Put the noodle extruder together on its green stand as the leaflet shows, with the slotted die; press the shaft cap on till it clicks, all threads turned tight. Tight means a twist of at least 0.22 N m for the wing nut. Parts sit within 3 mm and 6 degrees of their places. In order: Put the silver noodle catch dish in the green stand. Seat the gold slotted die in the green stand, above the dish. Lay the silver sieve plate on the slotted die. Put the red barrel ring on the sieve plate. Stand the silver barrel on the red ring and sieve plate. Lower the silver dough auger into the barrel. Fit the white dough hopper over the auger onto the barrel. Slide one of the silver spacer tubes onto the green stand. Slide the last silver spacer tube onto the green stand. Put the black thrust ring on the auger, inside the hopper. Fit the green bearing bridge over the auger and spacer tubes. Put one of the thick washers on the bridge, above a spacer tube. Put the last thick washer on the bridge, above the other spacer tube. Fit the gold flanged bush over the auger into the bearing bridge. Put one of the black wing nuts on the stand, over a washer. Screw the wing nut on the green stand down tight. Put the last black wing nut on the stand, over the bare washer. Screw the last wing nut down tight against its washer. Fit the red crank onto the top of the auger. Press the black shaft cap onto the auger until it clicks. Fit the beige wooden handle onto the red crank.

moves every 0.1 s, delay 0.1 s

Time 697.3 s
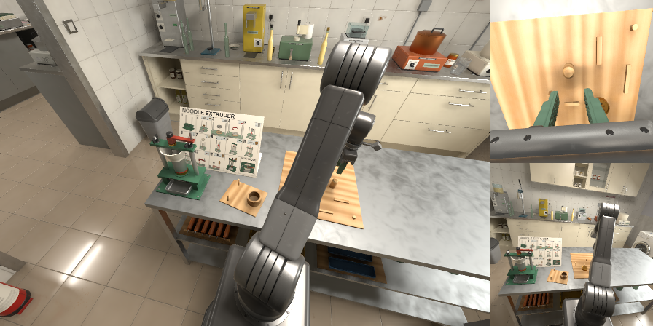C545 R607666395499600499475499403037e558544348 E513545

R504527499501501499500
R500514499
R499504500
hold
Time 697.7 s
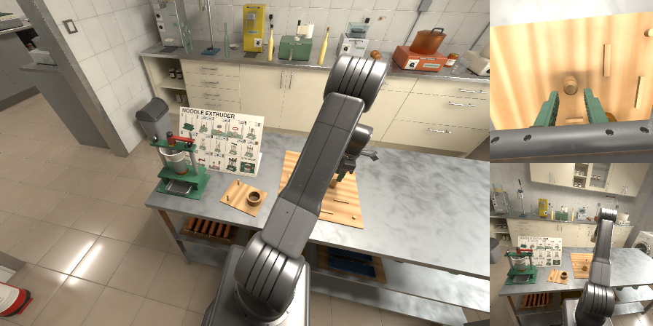C545 R609673395499600500474500403037e561548351 E513545

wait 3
R498499500
R497499500
hold
hold
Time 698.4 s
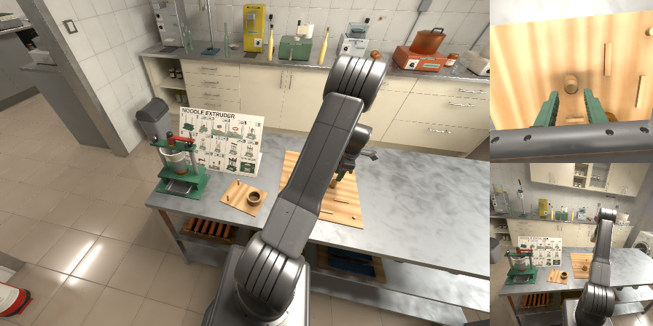C545 R608673395499600500474500403037e561548351 E513545

hold
R499508499
R499517499
R499524499
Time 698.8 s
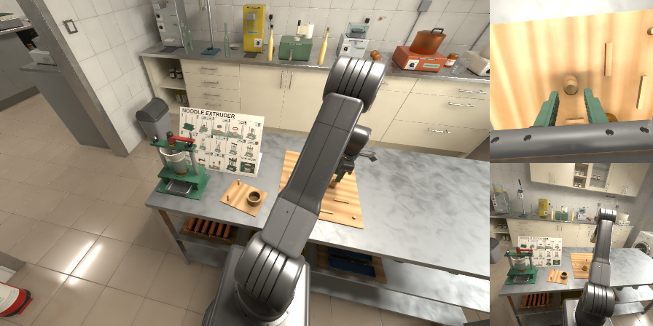C545 R608677395499600500474500403037e562550353 E513545

R500527499
R500525499
R499520500
R499510500
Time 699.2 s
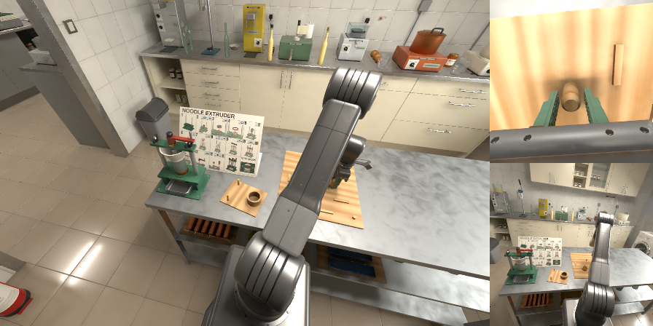C545 R608688395499600500474500403037e564557357 E513545

R499502499
R499499499
R499499499500500499463
hold
